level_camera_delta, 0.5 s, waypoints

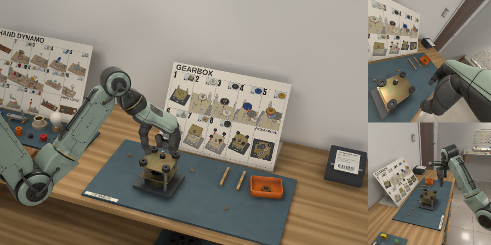R -29 884 1266, 0 100 0, 100 0 5, 31, tips 19 21 148, 19 91 150, 8 52 90, -13 49 80. Camera 1944, 2 53 85, 100 -4 0

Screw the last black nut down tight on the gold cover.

R503497497500497500501t500500500i500499500m500500500r500500500
